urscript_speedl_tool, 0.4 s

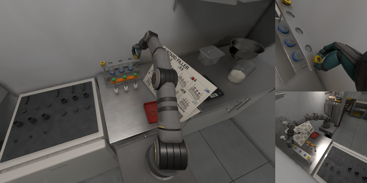R -8 507 734, -2 99 11, -65 -9 76, 24, tips 12 20 104, 20 57 105, 5 56 105. Base. Head -19 52. Camera 690, 0 78 62, 100 0 0

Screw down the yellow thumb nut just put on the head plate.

speedl(in_tool([0.001, 0.000, -0.001, -0.01, 0.00, 0.79]), a=5)
rq_move(226)
set_thumb([0.000, 0.000, 0.000])
set_index([-0.002, -0.002, 0.000])
set_middle([0.001, -0.002, -0.003])
set_base([0.000, 0.000, 0.000])
set_head([0.00, 0.00])
